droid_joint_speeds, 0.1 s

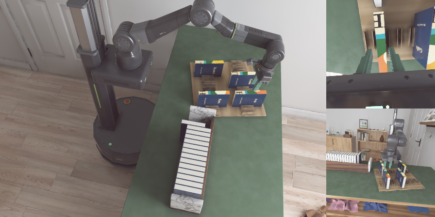R joints 1 67 32 -2 90 -15, 749 -87 174, -17 -4 -99, -24 97 0, 33. Torso joints 504. Base. Camera 531 -1148 1281, -14 59 -80, 97 23 0

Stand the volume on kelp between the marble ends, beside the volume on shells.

[0.00, 0.09, 0.18, 0.00, -0.27, 0.02, 0.70, -0.001, 0.000, 0.000, 0.00]
